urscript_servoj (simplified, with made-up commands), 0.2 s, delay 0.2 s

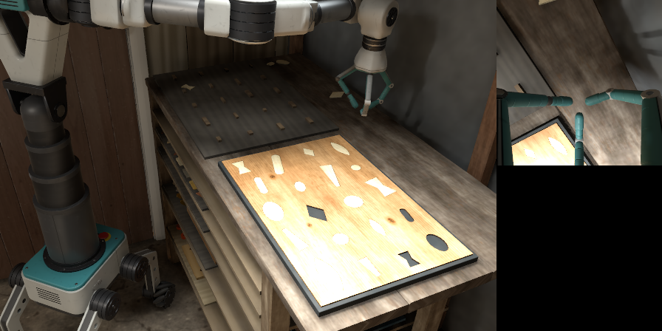R joints 85 92 -90 69 95 -83 83, 339 -817 42, 1 3 -100, -29 -96 -4, 26, tips 0 -19 168, 16 9 168, -17 10 168. Torso joints 337. Base. Camera -949 -967 716, 78 29 -56, 35 -94 0
servoj([1.4761, 1.6108, -1.5635, 1.2045, 1.6528, -1.4490, 1.4522])
rq_move(218)
set_thumb([0.000, -0.019, 0.168])
set_index([0.016, 0.009, 0.168])
set_middle([-0.017, 0.010, 0.168])
set_torso([0.337])
set_base([0.000, 0.000, 0.0000])

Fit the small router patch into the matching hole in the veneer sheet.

servoj([1.4768, 1.6157, -1.5631, 1.2113, 1.6515, -1.4481, 1.4542])
set_thumb([0.000, -0.020, 0.168])
set_middle([-0.016, 0.009, 0.167])
set_base([0.003, -0.008, 0.1996])
